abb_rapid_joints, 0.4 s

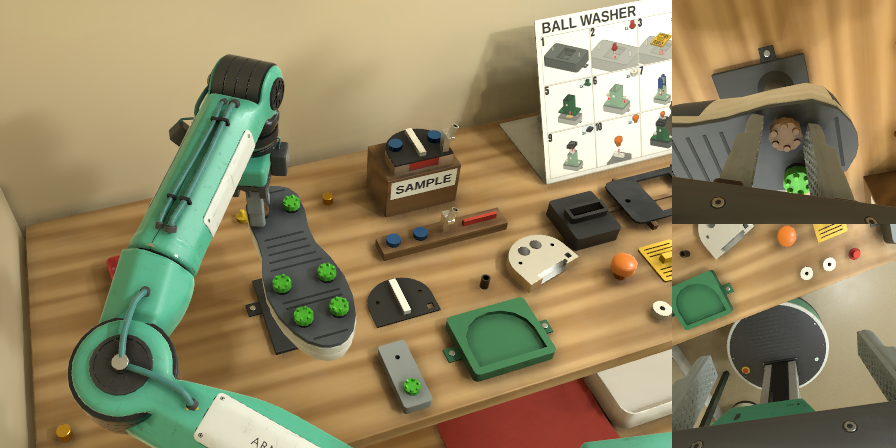R joints 129 29 -82 88 -54 115 -111, 486 -121 395, 0 0 -100, 0 -100 0, 110. L joints 119 59 -101 85 104 -105 -76, 597 444 206, 0 0 -100, 98 -21 0, 32. Torso joints 450. Base. Camera -136 428 934, 68 -9 -72, -13 -99 0
T_ROB_R: MoveAbsJ [128.6,28.7,-82.4,87.5,-54.3,115.1,-110.7], vmax, fine, tool0;
T_ROB_R: g_MoveTo 110.0;
T_ROB_L: MoveAbsJ [119.2,59.2,-101.0,85.2,103.5,-105.1,-75.7], vmax, fine, tool0;
T_ROB_L: g_MoveTo 32.2;
Set_torso [450.2];
Set_base [0.0,0.0,0.0];

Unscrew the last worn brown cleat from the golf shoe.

T_ROB_L: MoveAbsJ [117.5,59.5,-98.6,85.1,102.8,-106.0,-102.7], vmax, fine, tool0;
T_ROB_L: g_MoveTo 0.2;
Set_base [0.0,0.1,0.0];
